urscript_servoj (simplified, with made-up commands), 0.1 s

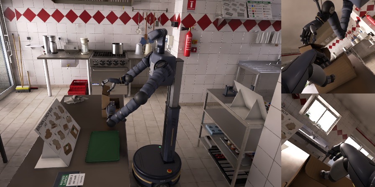R joints 48 7 -76 111 -27 -98 72, 527 61 1125, 65 -1 -76, 76 -1 65, 46, tips 15 15 125, 21 76 125, 4 76 125, -13 76 122, -27 79 109. L joints 58 43 -107 61 15 77 41, 470 151 946, -1 -83 -56, 2 56 -83, 32, tips 15 -23 125, 21 -70 125, 4 -70 125, -13 -70 122, -28 -73 109. Torso joints 829. Base. Camera 497 1674 1740, -16 -91 -38, -99 16 3
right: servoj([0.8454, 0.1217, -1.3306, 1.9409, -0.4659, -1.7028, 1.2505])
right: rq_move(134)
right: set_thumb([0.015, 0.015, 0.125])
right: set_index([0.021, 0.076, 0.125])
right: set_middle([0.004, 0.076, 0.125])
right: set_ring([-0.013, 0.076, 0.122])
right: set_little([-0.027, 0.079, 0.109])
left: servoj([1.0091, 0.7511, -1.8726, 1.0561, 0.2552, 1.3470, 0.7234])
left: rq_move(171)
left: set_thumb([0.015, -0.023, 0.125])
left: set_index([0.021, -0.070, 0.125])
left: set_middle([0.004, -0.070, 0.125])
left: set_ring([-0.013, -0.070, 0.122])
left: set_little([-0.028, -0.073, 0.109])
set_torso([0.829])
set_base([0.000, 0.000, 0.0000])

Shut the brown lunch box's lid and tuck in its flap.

right: servoj([0.8778, 0.1025, -1.2506, 1.9030, -0.2628, -1.7237, 1.2104])
right: rq_move(124)
right: set_thumb([0.016, 0.012, 0.125])
right: set_ring([-0.013, 0.077, 0.122])
right: set_little([-0.027, 0.078, 0.109])
left: servoj([1.0040, 0.7416, -1.8789, 1.0383, 0.2515, 1.3405, 0.7311])
left: rq_move(210)
left: set_index([0.022, -0.069, 0.125])
left: set_middle([0.004, -0.055, 0.120])
set_base([0.000, 0.000, -0.0001])
